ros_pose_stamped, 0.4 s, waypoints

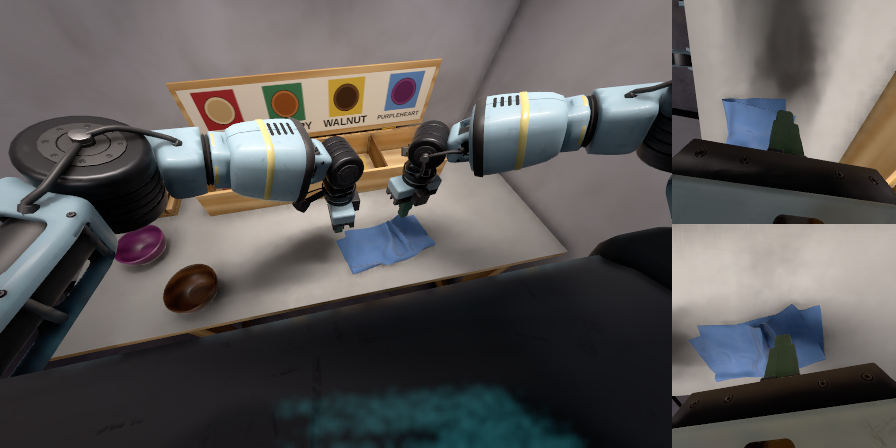R 474 -265 71, -1 0 -100, 13 -99 0, 0. L 459 -83 71, -1 0 -100, 100 -1 -1, 0. Base. Head -12 55. Camera 147 -14 550, 56 -11 -82, -20 -98 0
right_pose: {position: {x: 0.4738, y: -0.2655, z: 0.0709}, orientation: {x: 0.998, y: 0.067, z: -0.004, w: 0.001}}
right_gripper: {position: 0.0000}
left_pose: {position: {x: 0.4592, y: -0.0833, z: 0.0712}, orientation: {x: -0.710, y: -0.704, z: 0.001, w: 0.003}}
left_gripper: {position: 0.0000}
base: {forward: 0.0000, left: 0.0000, turn_left: 0.000}
head: {pan: -0.201, tilt: 0.967}

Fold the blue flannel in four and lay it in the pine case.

right_pose: {position: {x: 0.4825, y: -0.2770, z: 0.0306}, orientation: {x: 0.975, y: 0.224, z: -0.005, w: 0.002}}
right_gripper: {position: 0.0003}
left_pose: {position: {x: 0.4634, y: -0.1233, z: 0.0248}, orientation: {x: -0.710, y: -0.704, z: 0.000, w: 0.003}}
base: {forward: 0.0001, left: 0.0000, turn_left: 0.000}
